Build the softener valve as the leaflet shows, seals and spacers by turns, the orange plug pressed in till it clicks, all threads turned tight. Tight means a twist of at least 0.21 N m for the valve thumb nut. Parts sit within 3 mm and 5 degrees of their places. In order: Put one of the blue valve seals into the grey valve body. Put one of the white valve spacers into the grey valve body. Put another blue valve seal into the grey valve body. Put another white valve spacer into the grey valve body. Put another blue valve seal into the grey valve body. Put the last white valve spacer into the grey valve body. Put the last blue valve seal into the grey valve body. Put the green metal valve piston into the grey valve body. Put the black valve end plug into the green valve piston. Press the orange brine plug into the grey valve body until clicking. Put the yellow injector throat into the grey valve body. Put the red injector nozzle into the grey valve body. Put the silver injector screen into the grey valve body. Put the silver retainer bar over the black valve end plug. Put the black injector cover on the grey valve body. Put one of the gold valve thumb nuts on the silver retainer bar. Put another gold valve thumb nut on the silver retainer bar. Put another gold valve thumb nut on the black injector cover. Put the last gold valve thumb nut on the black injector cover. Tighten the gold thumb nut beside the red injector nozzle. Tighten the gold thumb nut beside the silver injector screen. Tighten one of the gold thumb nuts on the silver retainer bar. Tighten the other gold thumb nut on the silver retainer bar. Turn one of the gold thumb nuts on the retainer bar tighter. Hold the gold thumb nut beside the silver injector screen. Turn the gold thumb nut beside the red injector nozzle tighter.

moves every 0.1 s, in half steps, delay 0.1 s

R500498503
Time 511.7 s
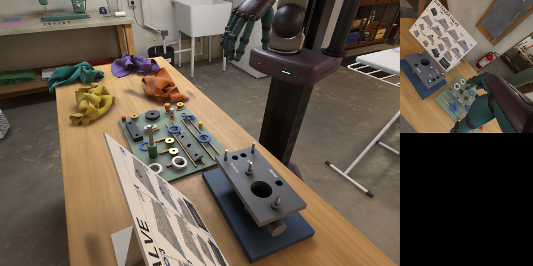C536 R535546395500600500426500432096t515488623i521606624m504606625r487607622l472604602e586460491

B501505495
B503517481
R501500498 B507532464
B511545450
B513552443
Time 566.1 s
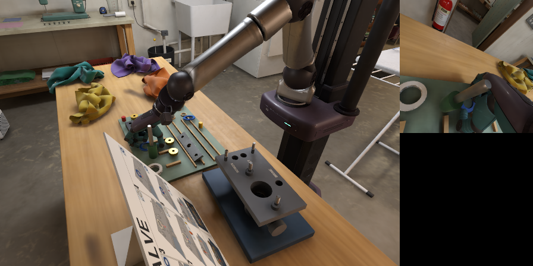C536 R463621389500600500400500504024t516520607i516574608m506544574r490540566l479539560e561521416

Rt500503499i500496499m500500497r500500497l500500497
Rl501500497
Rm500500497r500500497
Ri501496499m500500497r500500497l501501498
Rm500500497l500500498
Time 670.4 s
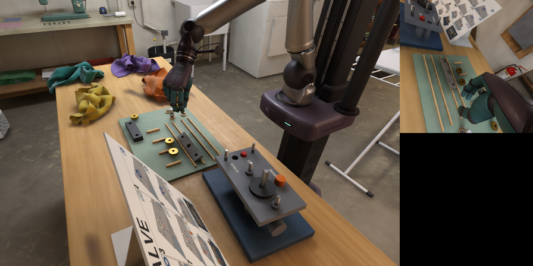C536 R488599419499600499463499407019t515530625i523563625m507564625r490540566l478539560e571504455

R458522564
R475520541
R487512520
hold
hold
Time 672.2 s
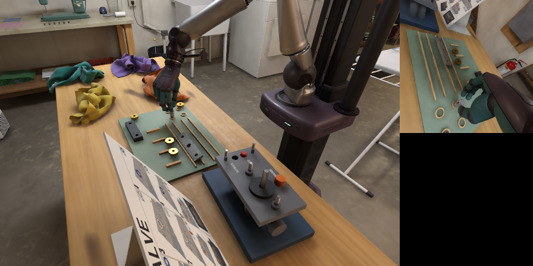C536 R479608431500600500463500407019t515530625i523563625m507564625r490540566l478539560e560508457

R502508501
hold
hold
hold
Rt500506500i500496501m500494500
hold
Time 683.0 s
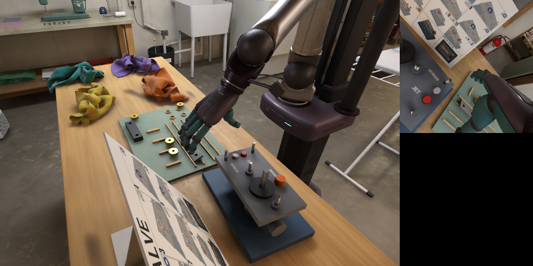C536 R513594369504598519416513448096t515473613i521623612m504623614r487625610l471621589e587504437

R460530538518572505500
R460530538518572505500t500501501i500499501m500499501e491538417
R461530536519570503500t500499499i500500501m500499500
R461528536517570502500m501500500
R462528535517570502500m500501500
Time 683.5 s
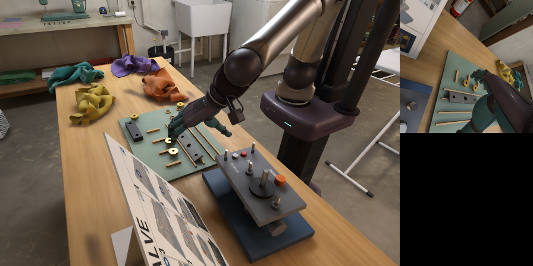C536 R505600376514596526401515497096t516472613i521623613m504623614r487625610l471621589e584511420

R464526536517572502500
R469526531517572502500
R471524530517570502500
R474522525519570503500
R478520522517568502500
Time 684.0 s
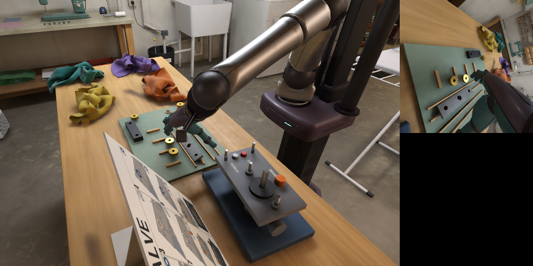C536 R497607384529592527418509556096t515470612i521624613m504624614r487625610l471621589e575524404

R482522518517564502500
R487522516513556502500
R495516511509536500500
R499506506504518500500
hold
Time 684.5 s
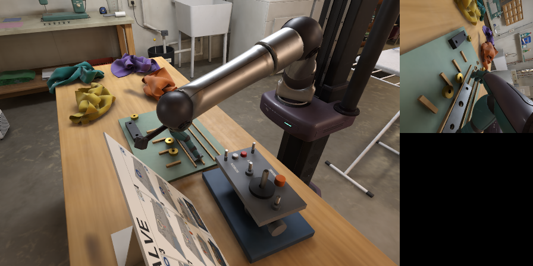C536 R493612387538590522450500586096t515470612i521624613m504624614r487625610l471621589e563539396

hold
hold
R504508504503502495500
R511518505509502491500
R512524506509502491500
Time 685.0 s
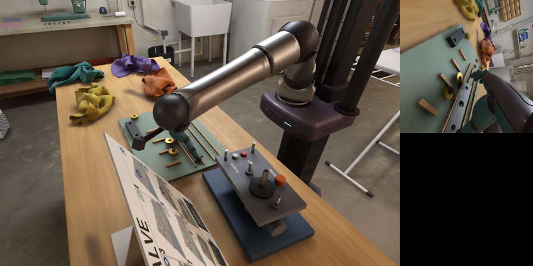C536 R494613387541589522454499589096t515470612i521624613m504624614r487625610l471621589e562540396

R512524506
R510518507
R508512506
R504506504
hold
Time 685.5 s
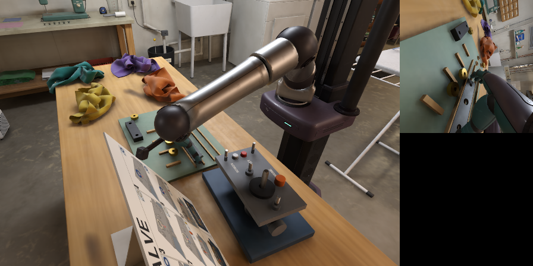C536 R496617388544586525455497589096t515470612i521624613m504624614r487625610l471621589e561543394

hold
hold
Rt500506504i500492505m500488508r500488509l501489510
Rt500510507
Ri500493505m500494504r500494504l501495505
Rt500501502i500495503m500500499r500496502l500497502
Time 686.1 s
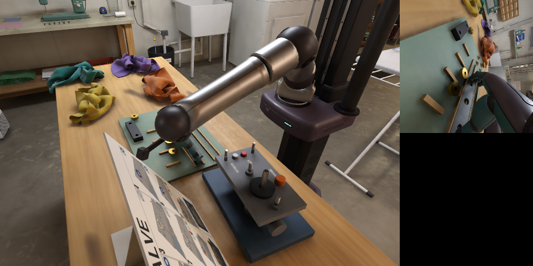C536 R496617388543587525455497589096t515474615i521618617m504617620r487616617l472612597e561543394

Rt500499499i500497501m500496501r500497502l500497502
Rt500504501i500494502m500493502r500496502
Rt500511504i500493502m500493502
hold
Rt499513505i500490505m500490504r500497502l499499501
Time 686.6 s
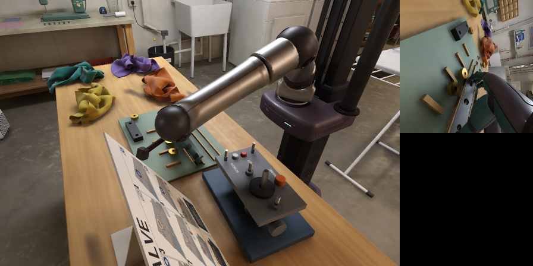C536 R496617388543587525455497589096t516476617i521616618m504616620r487611619l472606601e561543394

Rt499512504i500489505
hold
Rt499511503
hold
hold
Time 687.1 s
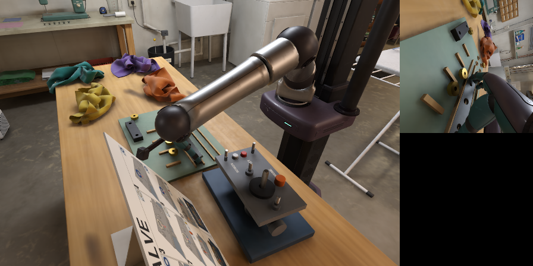C536 R496617388543587525454497589096t516477617i521616618m504616621r487608621l471605602e561543394

R501496503
R501488503
R501478503
R501468503t497509503i500488505m500488503
R501464503
R501466503
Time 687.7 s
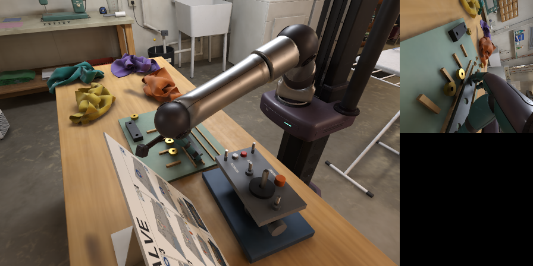C536 R496614388543587525455497589096t516478618i521617618m504616621r487608621l471605602e562542395

R501476503
Rt497508502
Rt496507502i500489504m501489502
Rt496506501
hold
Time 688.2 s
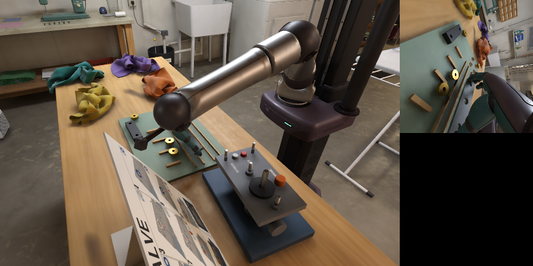C536 R496610388543587525455497589096t516478618i521616619m504616622r487608621l471605602e562540396

R501494503t498509503
R501476503t498509503i499488504
R503452499498498499500m500488503
R509436491495480497500
R516434481491460495500
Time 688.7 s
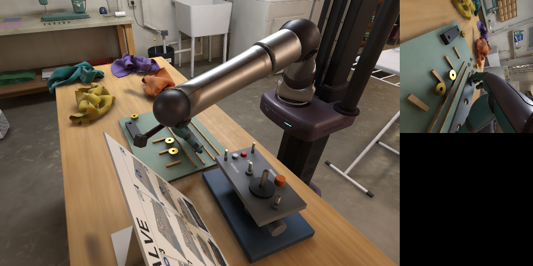C536 R496606388544586525454497589096t515477617i521616619m505616621r487608621l471605602e562539396

R527440469488442494500
R531450462485434495500
R537462454483430494500
R541470451483428494500
R542474447485428495500
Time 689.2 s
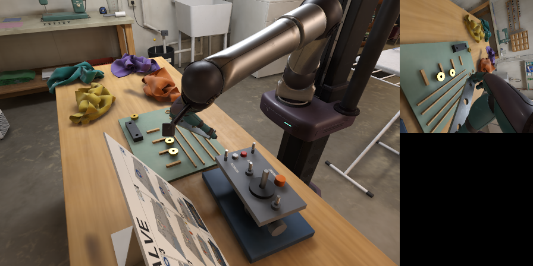C536 R501594381535588533423507563096t515477617i521616619m505616622r487608621l471605602e574526402

R542476447485428495500
R542476447483428494500t499509503
R544476448483428494500
R544476448483428494500
R543478450483428494500
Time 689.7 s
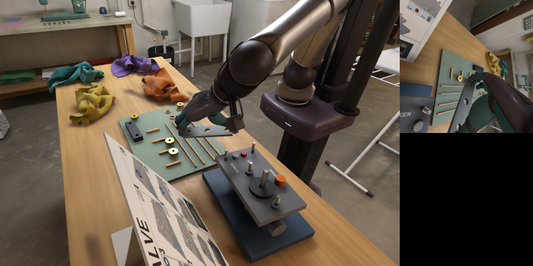C536 R510589369519590538402517510096t516477618i521616619m505616622r487608621l471605602e585514414

R541478449483428494500
R541476449483428494500
R543476450484428492500
R542476452484428492500
R541476454483430494500
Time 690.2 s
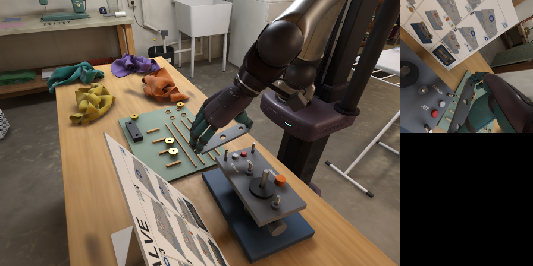C536 R519585357504594533413520454096t516477618i521616619m504616622r487608621l471605602e588507426

R541476451481430493500
R541478451481428493500
R540478453482428491500
R539478455484428492500
R536478455484428492500
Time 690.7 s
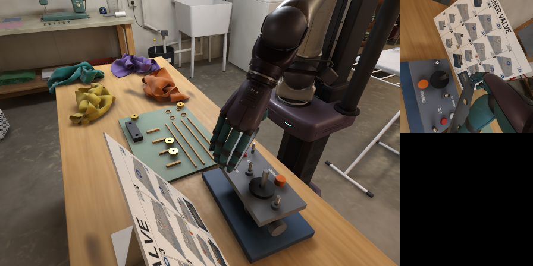C536 R527581346495597522448516416096t516477618i521616619m504616622r487608621l471605602e585505434

R535482457481428493500
R531488462482428491500
R528494467482428491500
R523504472484432492500
R516514481486444493500t498508502m499488502
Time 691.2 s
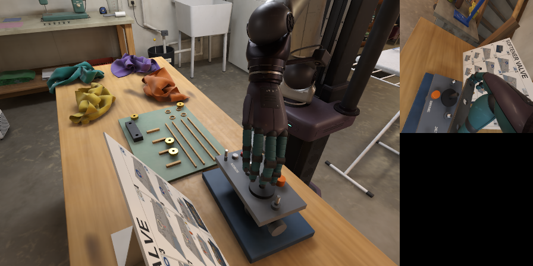C536 R535577335493600504507505400096t516477618i521616619m504616622r487608621l471605602e576506435

R509524491489458495500
R504520497494476495500
hold
hold
Ri501487505
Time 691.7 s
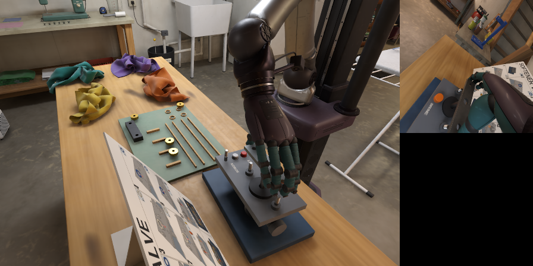C536 R537581331496600495536497407096t516477617i521616619m504616621r487608621l471605602e567509433

hold
R500500504
R501506503500500504500
R503512504501500507500
R503516504
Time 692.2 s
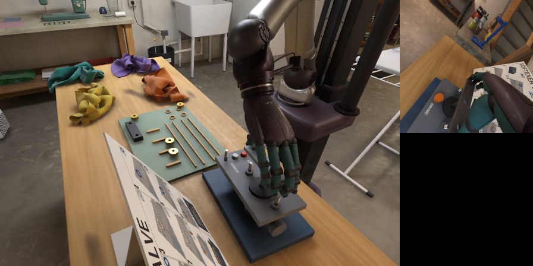C536 R537582331496600495536497407096t516477617i521616619m504616621r487608621l471605602e567509433

R501516503
R499518502
R501520503t497507502i500487505m501488503
R501522503
R501520503
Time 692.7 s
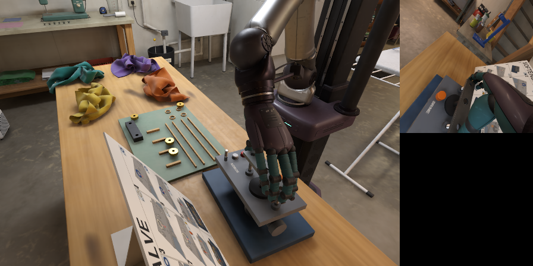C536 R537586331494600496536498407096t516477617i522616619m504616622r487608621l471605602e567510433

R501512503
hold
hold
hold
R499496502501500494500
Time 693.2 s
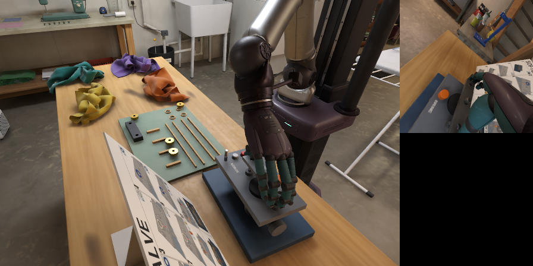C536 R537589331494600496536498407096t516477617i522616619m505616622r487608621l471605602e566510432

R498498504502500487500
R496504503
R499510502e496506491
R504518502
R504524502
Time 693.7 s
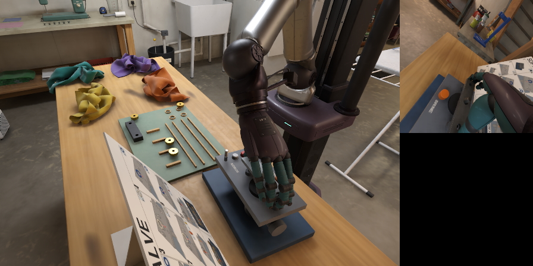C536 R537590331499600497536497407096t516477617i522616619m505616622r487608621l471605602e564511431

R501526503
R498524504
hold
R501506503
hold
